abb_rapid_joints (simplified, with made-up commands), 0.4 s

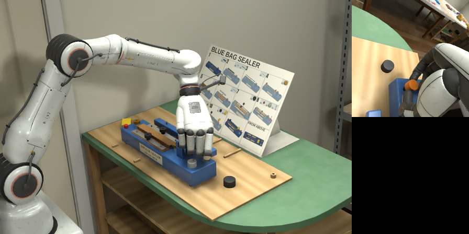R joints -1 29 86 -66 106 95, 608 -122 81, -1 -2 -100, -49 -87 2, 11, tips 26 43 154, 25 89 156, 9 63 102, -14 58 91, -31 57 82. Torso joints 457. Base. Camera -321 -1293 960, 52 73 -44, 80 -60 -5
MoveAbsJ [-0.8,29.3,85.5,-65.6,105.6,94.9], v10, fine, tool0;
g_MoveTo 11.1;
Set_thumb [26.2,43.5,154.1];
Set_index [24.9,88.7,156.3];
Set_middle [9.3,63.0,101.7];
Set_ring [-14.1,58.4,91.1];
Set_little [-30.7,57.2,81.8];
Set_torso [457.2];
Set_base [0.0,0.0,0.0];

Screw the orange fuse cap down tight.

g_MoveTo 10.1;
Set_thumb [9.4,45.1,154.2];
Set_index [39.6,86.7,156.4];
Set_middle [9.2,63.0,101.8];
Set_ring [-14.1,58.4,90.7];
Set_little [-30.4,57.2,82.0];
Set_base [-0.1,-0.2,0.0];
